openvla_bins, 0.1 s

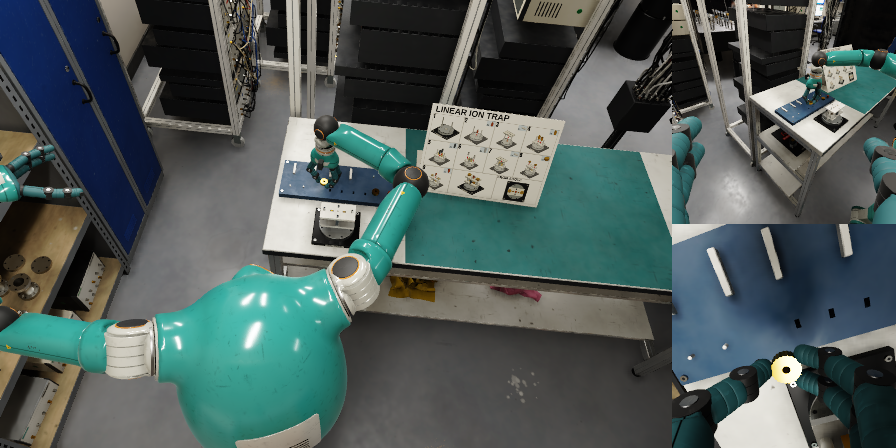R -40 -141 1517, -5 56 83, 94 30 -14, 16, tips 0 -17 145, 12 16 146, -12 16 147. L -605 -114 1028, 69 -30 65, 66 63 -41, 126, tips 0 75 145, 12 -74 147, -12 -74 147. Base. Camera 1272, 5 -56 -83

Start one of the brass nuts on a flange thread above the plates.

131 130 122 129 120 115 3 128 128 128 128 128 128 128 128 128 128 128 128 128 128 128 255 128 128 128 128 128 128 128 128 128 128 128 128
